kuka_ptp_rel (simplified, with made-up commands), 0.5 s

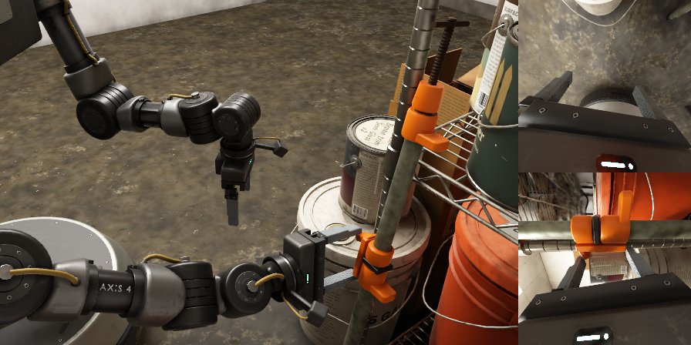R joints 43 13 -72 50 12 12 127, 731 -35 522, 76 64 -13, 6 -27 -96, 73. L joints 16 -4 -12 89 -1 -105 13, 500 165 438, 0 0 -100, 0 -100 0, 110. Torso joints 464. Camera 678 -615 1085, -14 80 -58, 98 17 0

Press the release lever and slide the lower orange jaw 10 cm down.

R: PTP_REL {A1 -1.48, A2 -4.47, A3 1.47, A4 -11.30, A5 1.20, A6 7.97, A7 -1.31}
R: GRIP(65.0)
